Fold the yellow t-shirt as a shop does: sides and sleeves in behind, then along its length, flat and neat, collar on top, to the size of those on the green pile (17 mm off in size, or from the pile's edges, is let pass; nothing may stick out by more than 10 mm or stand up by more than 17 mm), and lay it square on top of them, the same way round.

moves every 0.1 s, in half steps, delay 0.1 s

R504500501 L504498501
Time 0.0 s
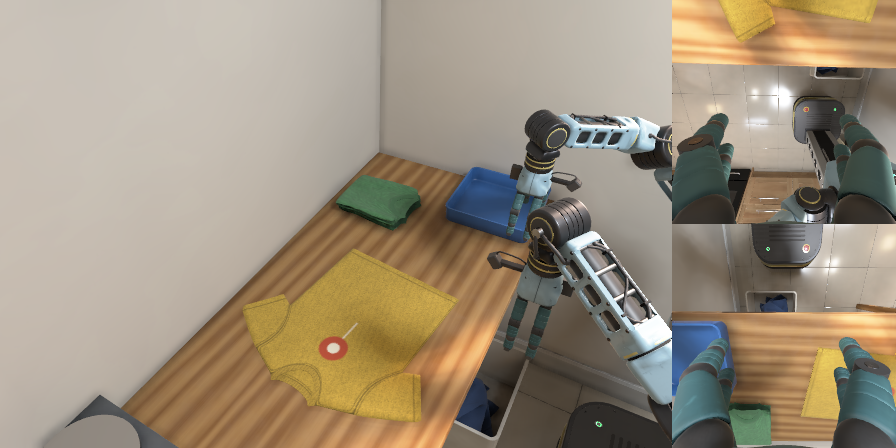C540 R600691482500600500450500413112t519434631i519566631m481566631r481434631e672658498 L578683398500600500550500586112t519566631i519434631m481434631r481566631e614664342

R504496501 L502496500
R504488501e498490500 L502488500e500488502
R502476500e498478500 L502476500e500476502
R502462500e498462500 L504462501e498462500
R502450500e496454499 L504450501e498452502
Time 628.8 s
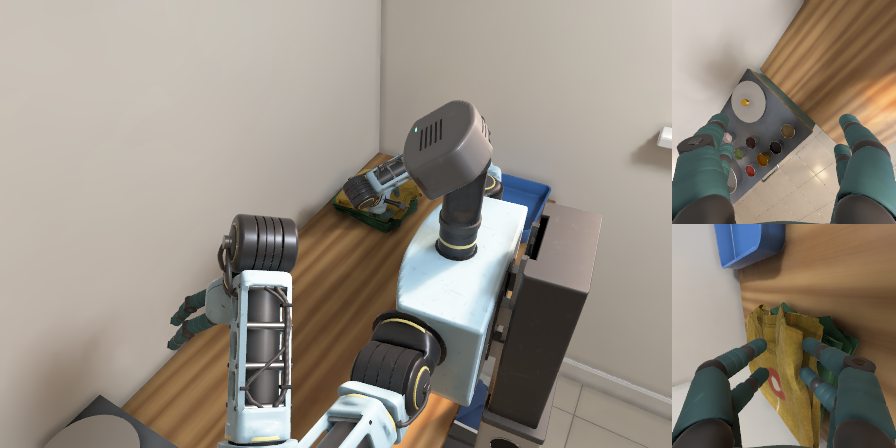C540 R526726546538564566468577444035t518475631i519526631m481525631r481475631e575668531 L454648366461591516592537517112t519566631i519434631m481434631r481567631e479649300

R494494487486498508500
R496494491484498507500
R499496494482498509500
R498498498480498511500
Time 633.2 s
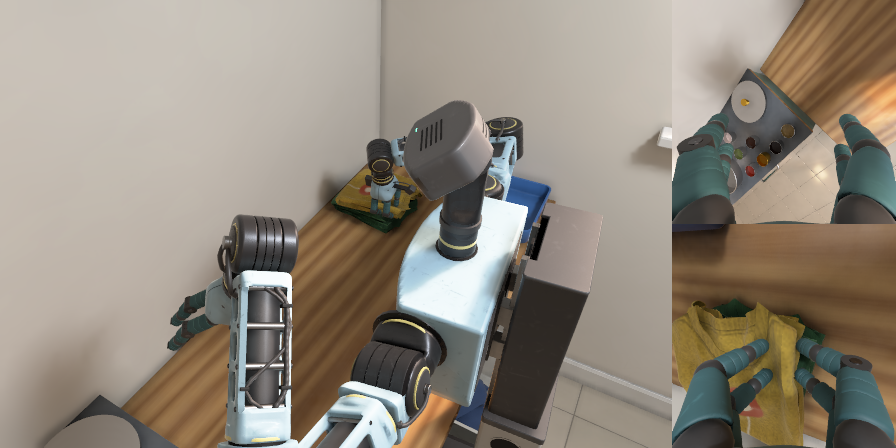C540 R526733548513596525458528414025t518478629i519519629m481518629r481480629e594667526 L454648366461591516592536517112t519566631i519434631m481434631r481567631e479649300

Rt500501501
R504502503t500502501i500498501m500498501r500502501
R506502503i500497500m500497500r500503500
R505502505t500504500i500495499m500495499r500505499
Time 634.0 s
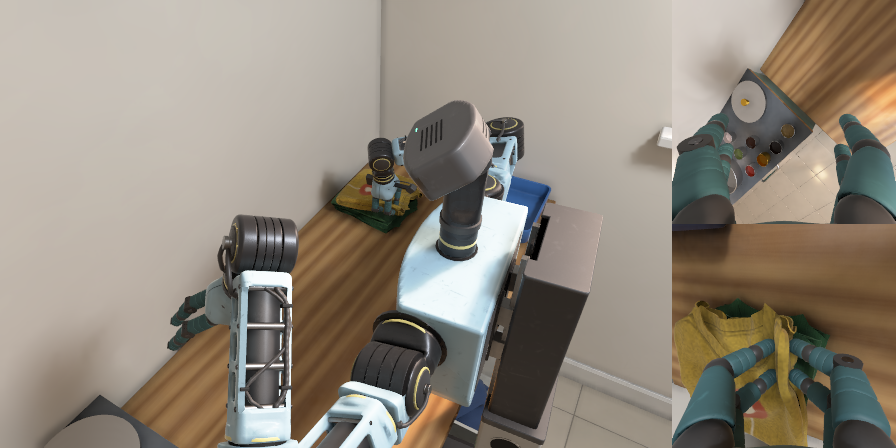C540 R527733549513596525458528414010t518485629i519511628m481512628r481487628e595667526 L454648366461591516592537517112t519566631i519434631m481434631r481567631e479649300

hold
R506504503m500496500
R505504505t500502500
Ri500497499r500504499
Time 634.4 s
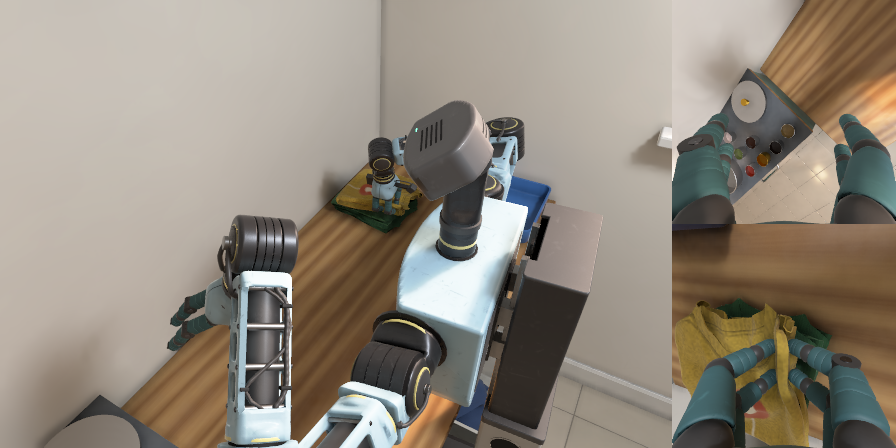C540 R527733550513596526458528414008t518486629i519510628m481512629r481488628e595667526 L454649366461591516592536517112t519566631i519434631m481434631r481567631e479649300

Rt500502500m500495499r500505500
Ri500496499
Rt500503499r500505499
Rt500503500
Rt500502500i500498500m500496499r500503499
Rt500500501i500499500m500497499r500501500
Ri500500501m500498500
Ri500500501m500499500r500500501
Rt500499500i500501501r500499501
Rm500499500
hold
Rm500500501r500499501
Ri500501500
Rt500503500i500496499m500495499r500503500
Rt500505499i500493497m500491497r500507498
R502504500
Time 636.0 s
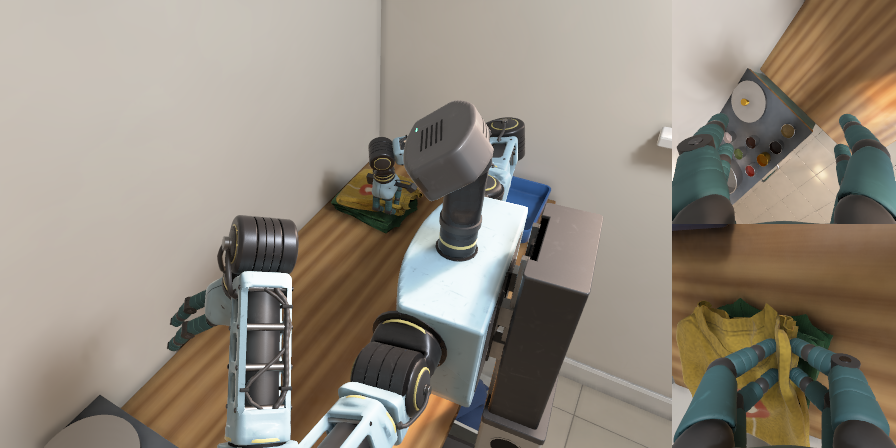C540 R527733550512596526458528414008t518487630i519511630m481512631r481488630e595667525 L454649366461591516592536517112t519566631i519434631m481434631r481567631e479649300

R502502500t500505499i500492498r500507498
Ri500493498m500492497
Rr500507498
Rt500505498i500492497m500491496
Rr500508497
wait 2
R504502501m500491497
R504500501
R502498500
R502498500
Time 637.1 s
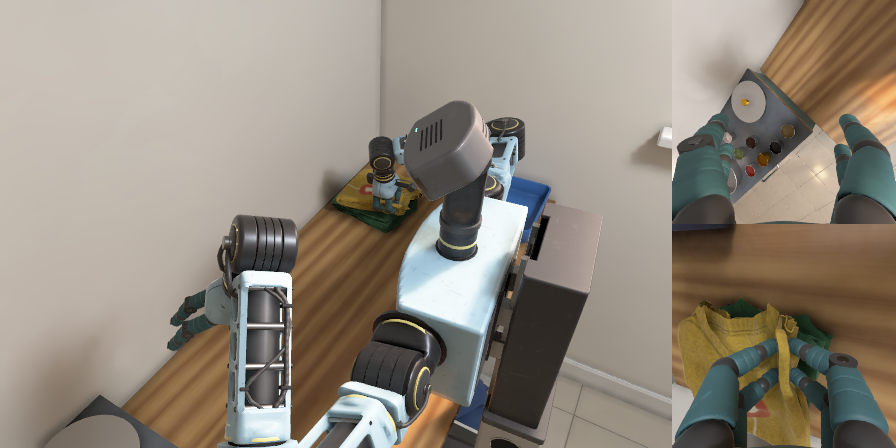C540 R527733550512596526458528414006t518488630i519510630m481511631r481489630e595667525 L454648366461591516592536517112t519566631i519434631m481434631r481567631e479649300

R502498500
R500498498
R499500496498502500500
R499500494500504500500
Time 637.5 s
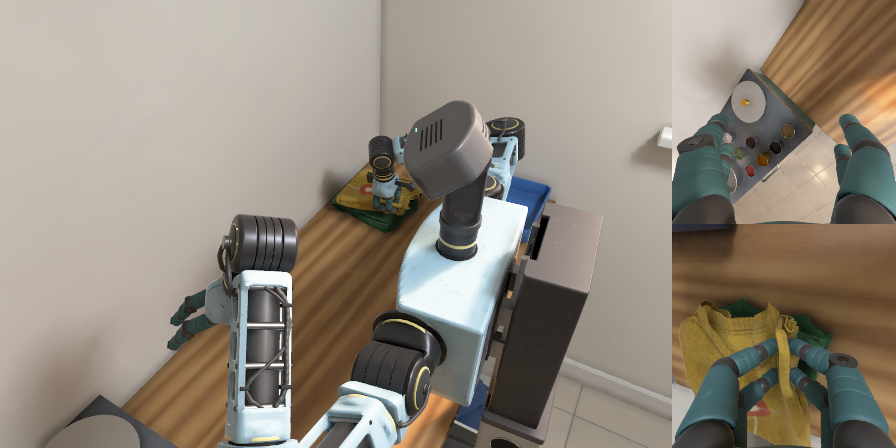C540 R527732550513596525458528414005t518488630i519510630m481511631r481489630e595667525 L454648366461591516592536517112t519566631i519434631m481434631r481567631e479649300

R499500494500504500500t500504499i500494498m500493497r500506498
R499500494500504500500t500502499i500497499m500496498r500503499
R497500493500504500500t500501500m500496499
R497500493500504502500
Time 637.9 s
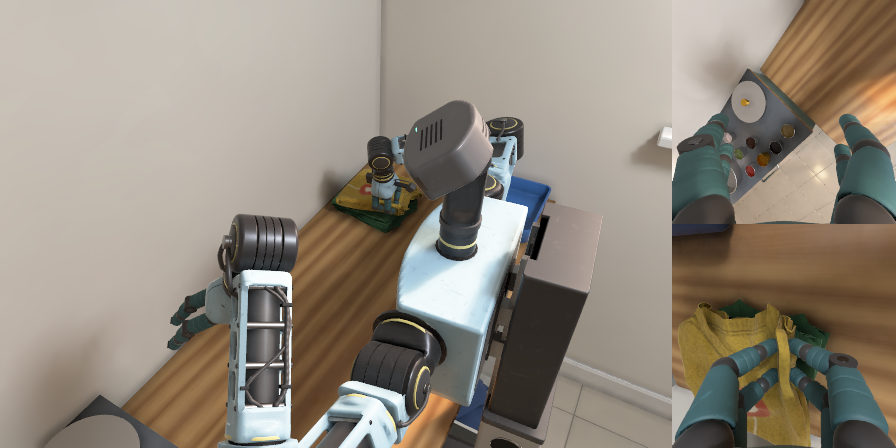C540 R527732549513596525456528415006t518488630i519510630m481511631r481488630e594667526 L454648366461591516592537517112t519566631i519434631m481434631r481567631e479649300

R497500493500504502500r500504499
R499500494500504500500
R499500494500504500500t500503499
R497500493500504500500
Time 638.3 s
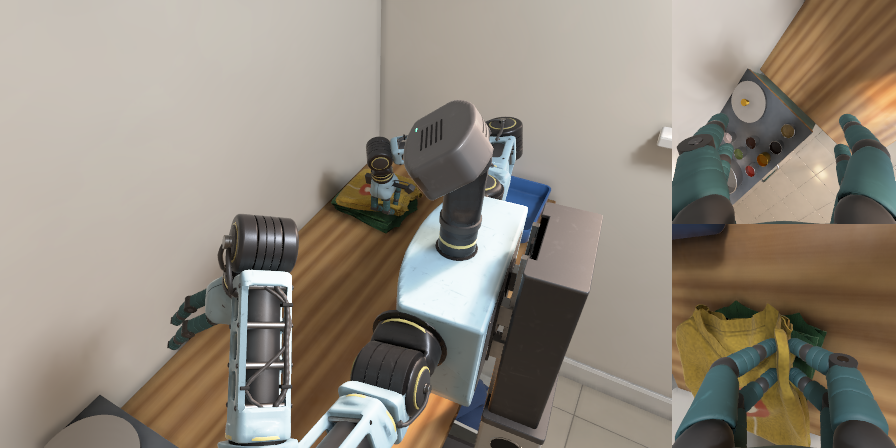C540 R526732548514596525454528416007t518487631i519510630m481511631r481488630e594667526 L454648366461591516592537517112t519566631i519434631m481434631r481567631e479649300

hold
hold
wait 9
R500498498500502500500
R500496498
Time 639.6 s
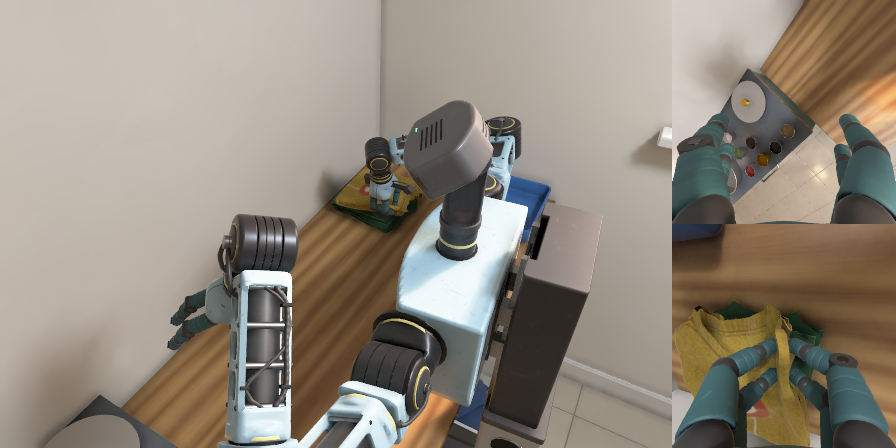C540 R526732548514596524452528417007t518488631i519510630m481511631r481488630e593667526 L454648366461591516592537517112t519566631i519434631m481434631r481567631e479649300

hold
R500496498
R501496496500502500500
R499496494
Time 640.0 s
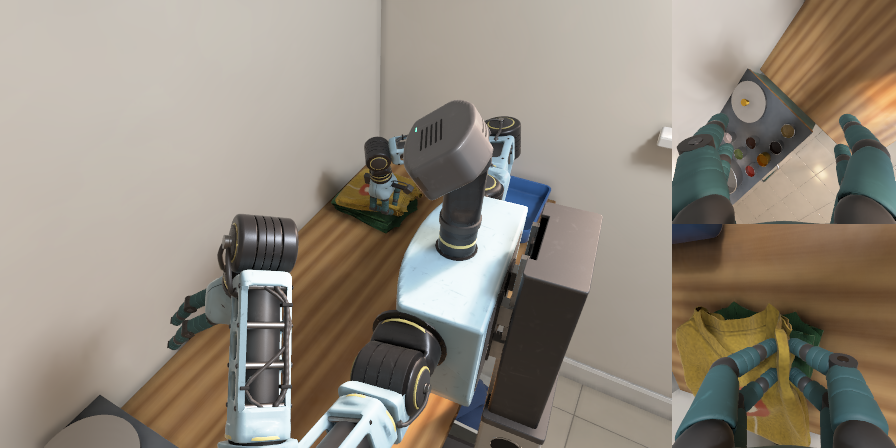C540 R526732547514596524452528417007t518488631i519510630m481511631r481488630e593667526 L454648366461591516592536517112t519566631i519434631m481434631r481567631e479649300

R499498494500504500500
R499498494
R499500494500504500500
R497500493500504500500
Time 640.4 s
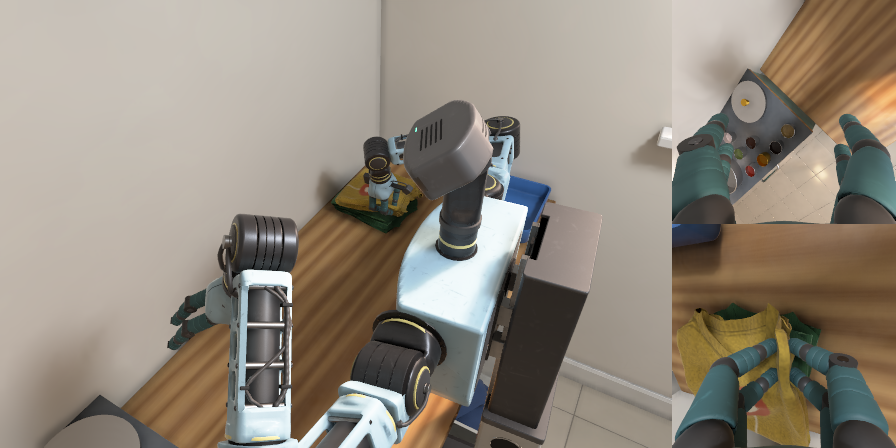C540 R525731547515596524450528418006t518488631i519510630m481511631r481488630e592667527 L454648366461591516592537517112t519566631i519434631m481434631r481567631e479649300

hold
R497498493500504500500
hold
R497498493500504500500
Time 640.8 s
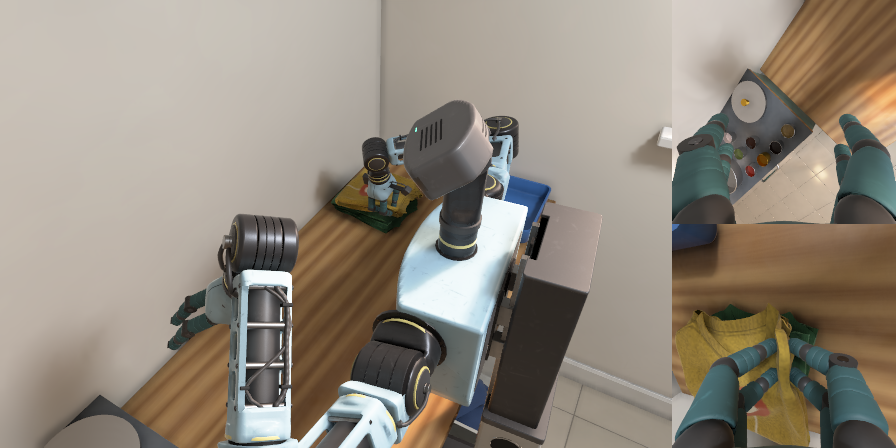C540 R525732546515596524449528419006t518488631i519510630m481511631r481488630e592667527 L454648366461591516592537517112t519566631i519434631m481434631r481567631e479649300

R499500494
R497500493500504500500
R499500494
R499498494500504502500
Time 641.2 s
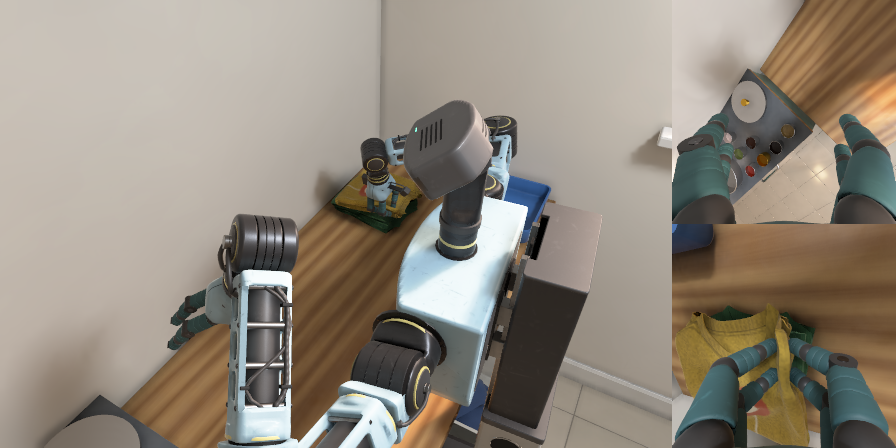C540 R524732545516596523447528420006t518488631i519510630m481511631r481488630e591667527 L454648366461591516592537517112t519566631i519434631m481434631r481567631e479649300

hold
hold
R500500498
hold
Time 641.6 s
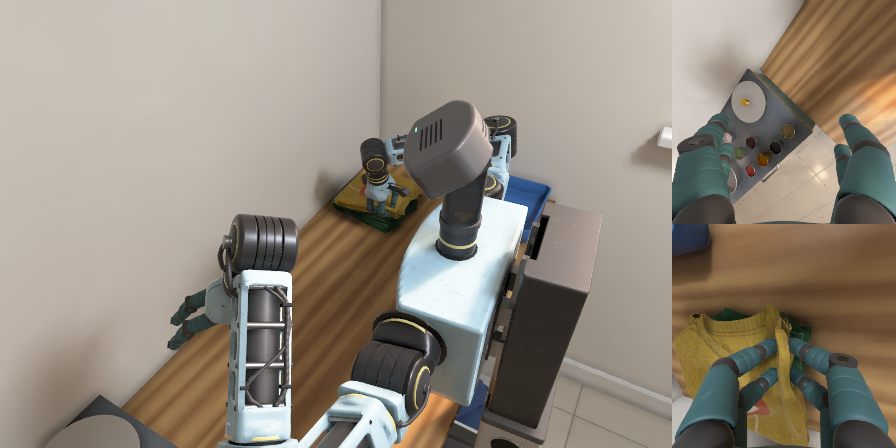C540 R524732544516596523445528421006t518488631i519510630m481511631r481488630e591667527 L454648366461591516592537517112t519566631i519434631m481434631r481567631e479649300

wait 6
R500498498
R499498496
R499498494500502500500
R499498494
R499498494
R497498493500502500500
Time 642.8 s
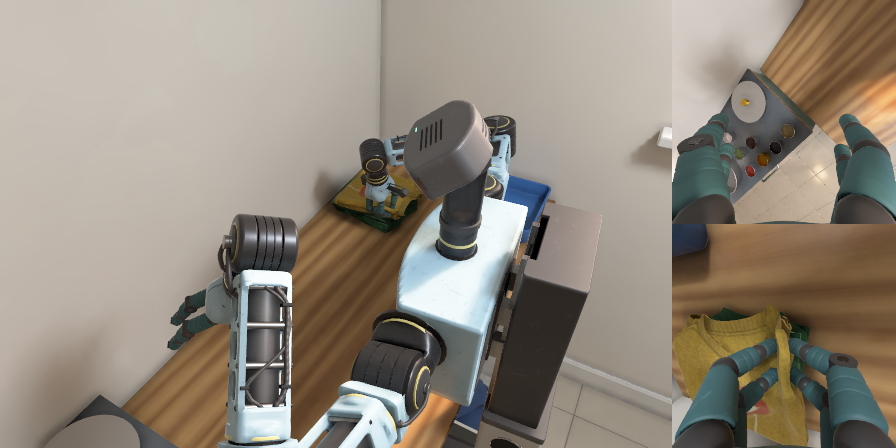C540 R523731544516596523445528421006t518488631i519510630m481511631r481488630e590667527 L454648366461591516592537517112t519566631i519434631m481434631r481567631e479649300

R497498493
R497498493500502500500
R499498494
R499500494500502500500
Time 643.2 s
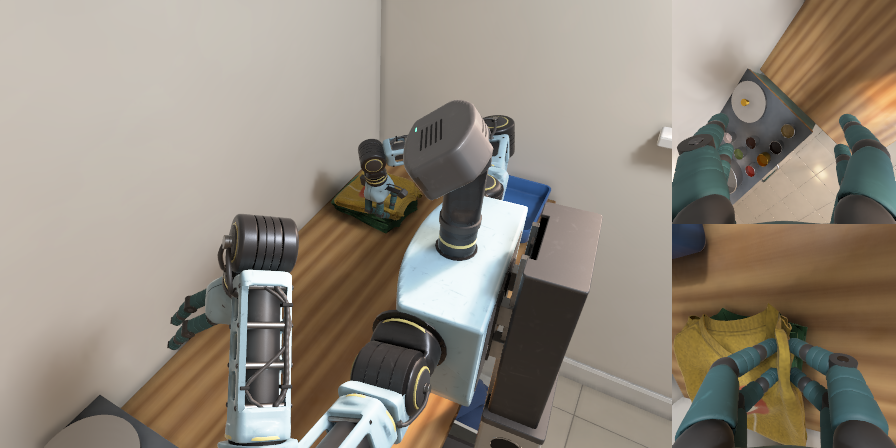C540 R523731543516596523444528422006t518488631i519510630m481511631r481488630e589666528 L454648366461591516592537517112t519566631i519434631m481434631r481567631e479649300

R499500494
R499498494500502500500
R499498496
hold
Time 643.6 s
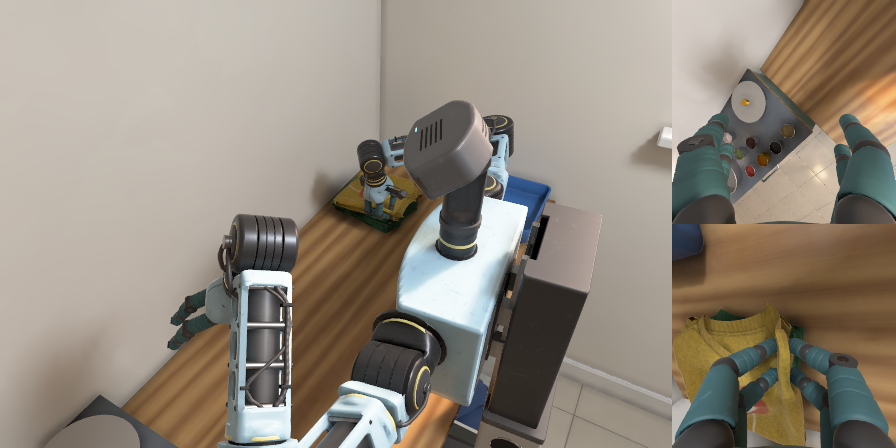C540 R523731542517596522443528422006t518488631i519510630m481511631r481488630e589666528 L454648366461591516592537517112t519566631i519434631m481434631r481567631e479649300

hold
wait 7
R501500496i500497499r500504499
R499500494t500499500i500501500m500500499r500501500
R497500491t500496500i500505500m500505500r500496500
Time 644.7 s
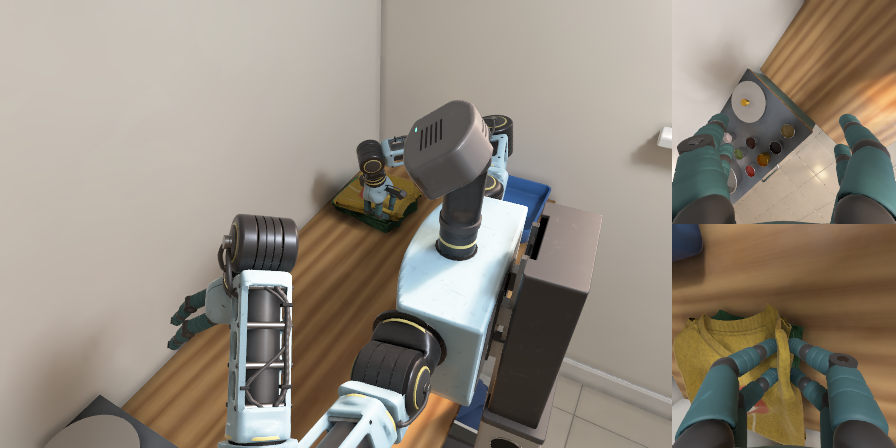C540 R522731542517596522443528423007t518488631i519510630m481511631r481488631e589666528 L454648366461591516592537517112t519566631i519434631m481434631r481567631e479649300

R497500491t500494500i500508500m500508500r500494500
R497498491t500492500i500510500m500510500r500491500
R497498493m500507500r500492500
R497496493t500494500i500506500m500506500r500494500
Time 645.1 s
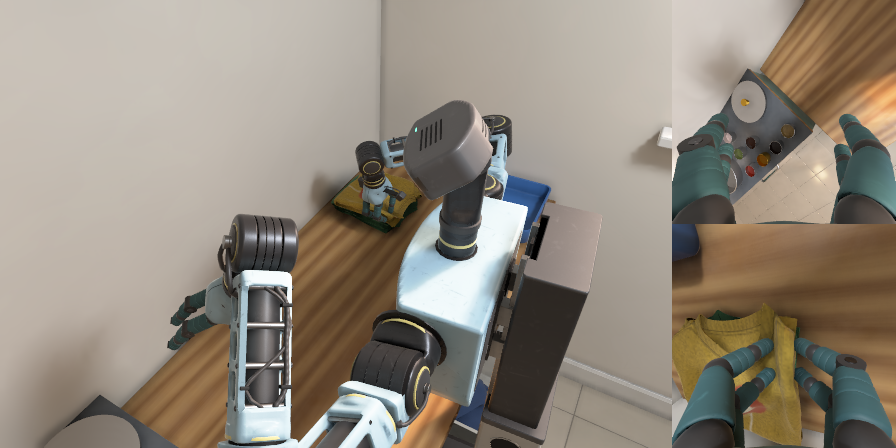C540 R522731541517596522443528423022t518481631i519519630m481519631r481481631e588666528 L454648366461591516592537517112t519566631i519434631m481434631r481567631e479649300

R497494493t500494500i500506500m500506500r500494500
R499492492
R499490492t500495500i500506500m500506500r500494500
R497490491r500496500
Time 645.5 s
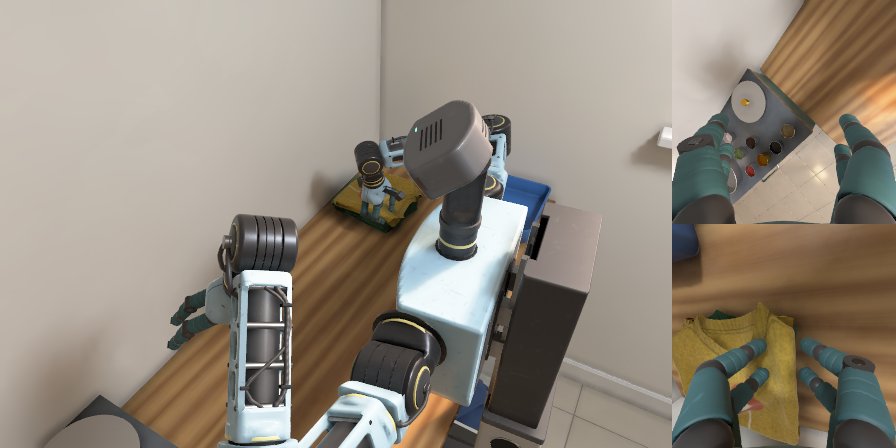C540 R521730540517596522443528423035t518474631i519525631m481525631r481475631e587666528 L454648366461591516592537517112t519566631i519434631m481434631r481567631e479649300

R497488493t500495500i500506500m500506500r500495500
R497488493r500496500
R499486496t500494500i500506500m500506500r500494500
R500486498t500496500
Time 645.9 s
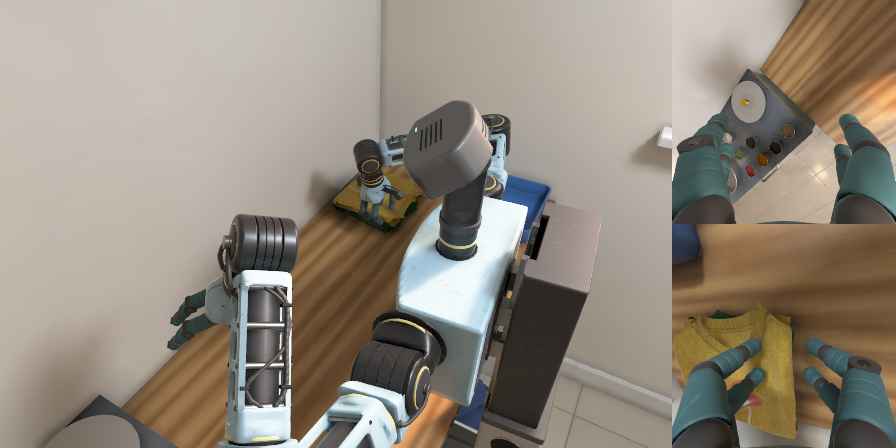C540 R520729538517596522443528423045t518469631i519531631m481531631r481470631e587666529 L454648366461591516592537517112t519566631i519434631m481434631r481567631e479649300

R500484498t500495500i500506500m500506500r500494500
R502484498
R500482498t500495500i500506500m500506500r500494500
R500480498r500496500
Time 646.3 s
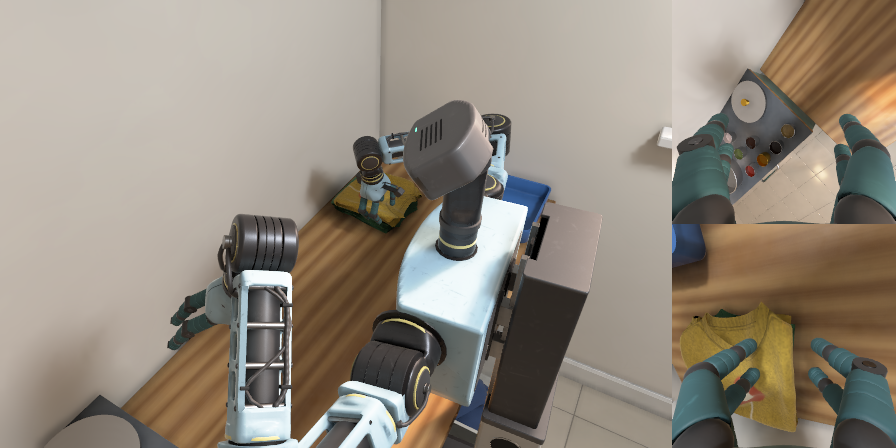C540 R520726538517596522443528423056t518464631i519536631m481536631r481464631e587666529 L454648366461591516592537517112t519566631i519434631m481434631r481567631e479649300

R500480498t500495500i500505500m500505500r500495500
R502478498t500496500i500504500m500504500r500496500
R502478498t500495500i500505500m500505500r500495500
R504478501498500502500t500496500i500505500m500505500r500495500
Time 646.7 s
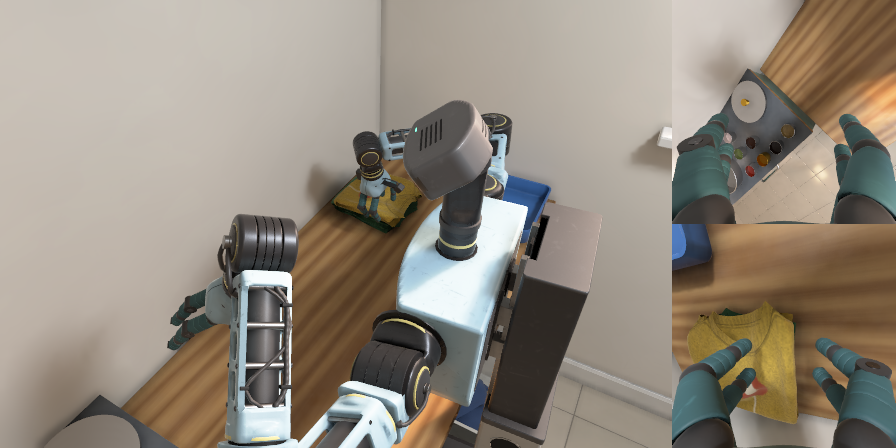C540 R520723538516596522443528423066t518459631i519541631m481541631r481459631e587666528 L454648366461591516592537517112t519566631i519434631m481434631r481567631e479649300

R504476503495500505500t500495500i500505500m500505500r500495500
R505476507492500509500t500495500i500505500m500505500r500495500
R508474512490498508500t500495500i500505500m500505500r500495500
R511474516490498508500t500496500i500505500m500505500r500495500
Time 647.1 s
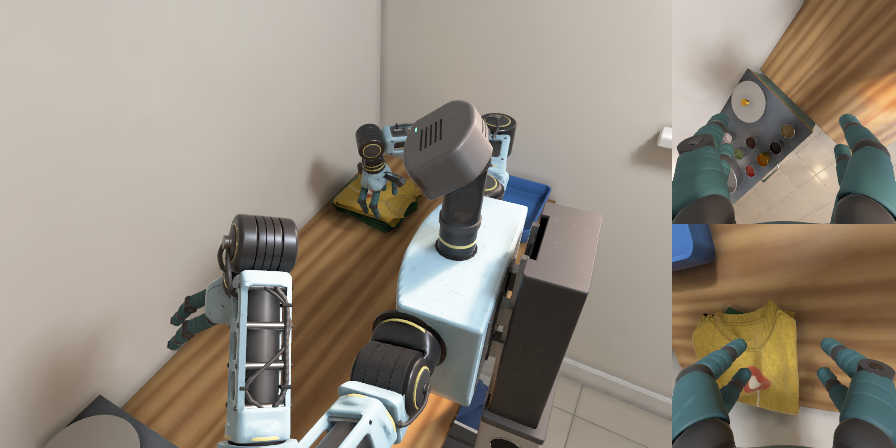C540 R521719539513597519443524422078t518453631i519547631m481547631r481454631e589665528 L454648366461591516592536517112t519566631i519434631m481434631r481567631e479649300

R514474523490498508500t500495500i500505500m500505500r500495500
R516476525490500508500t500496500i500505500m500505500r500495500
R517476530492500509500t500495500i500505500m500505500r500495500
R517474531493500507500t500496500i500505500m500505500r500495500
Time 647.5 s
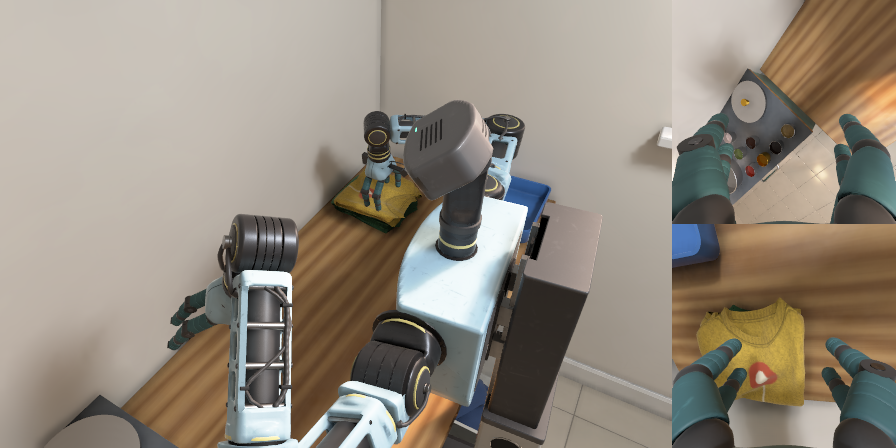C540 R523715543508599514442516420088t518448631i519552631m481552631r481448631e593665526 L454648366461591516592536517112t519566631i519434631m481434631r481567631e479649300

R518474534493498507500t500495500i500505500m500505500r500494500
R520476536493498507500t500495500i500505500m500505500r500495500
R521476538493498507500t500495500i500506500m500506500r500494500
R521478538493500507500t500496500i500505500m500505500
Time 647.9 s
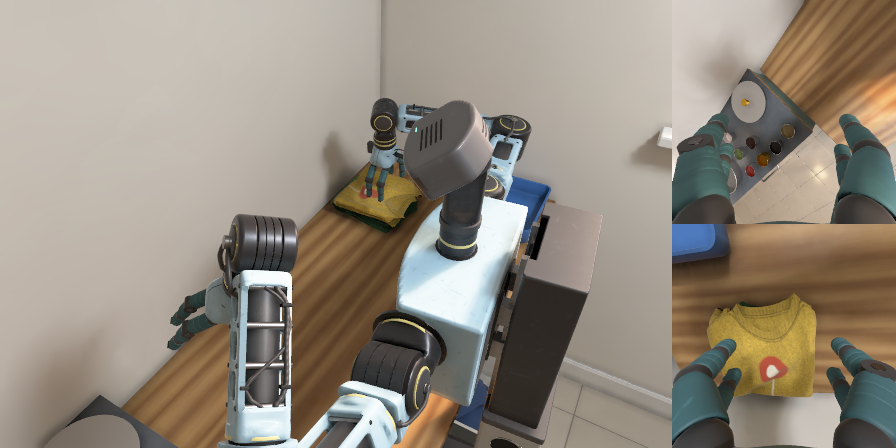C540 R525711549504600509442510419100t518441631i519558631m481558631r481442631e596665525 L454648366461591516592536517112t519566631i519434631m481434631r481567631e479649300

R522478536493500507500t500495500i500506500m500506500r500495500
R522478536495500507500r500496500
R520480536495500507500t500496500i500504500m500504500r500496500
R520482534495500505500r500497500
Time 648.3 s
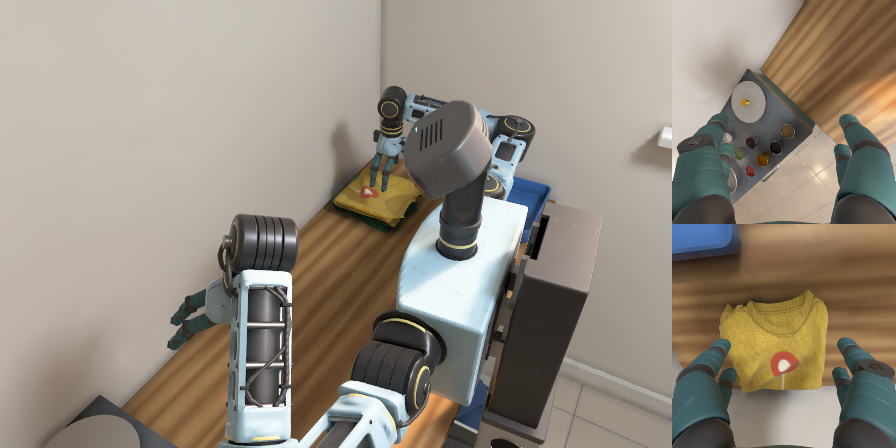C540 R529707555500600504442503418112t518436631i519564631m481564631r481436631e598665524 L454648366461591516592537517112t519566631i519434631m481434631r481567631e479649300

R517484530495500505500
R513488519
hold
hold
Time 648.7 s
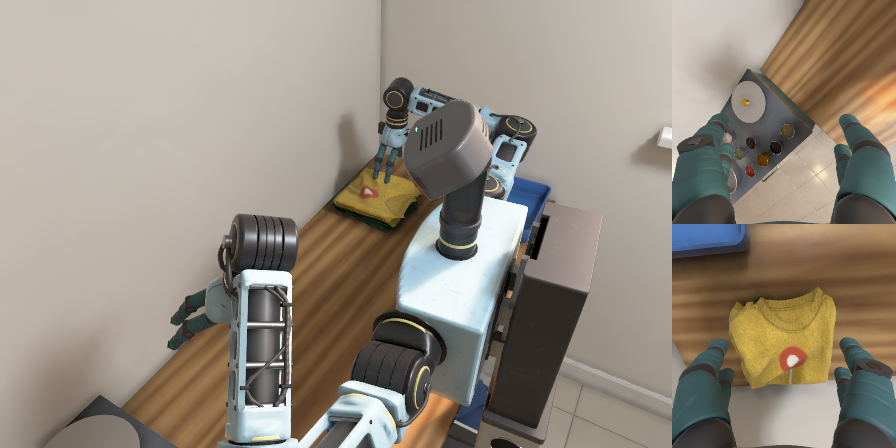C540 R531705560497600501442499418112t518434631i519566631m481566631r481434631e599665524 L454648366461591516592537517112t519566631i519434631m481434631r481567631e479649300

hold
hold
R505500505t500505500i500494500m500495500r500505500
R508500514498498502500
R513500521495498503500t500505500m500495500r500505500
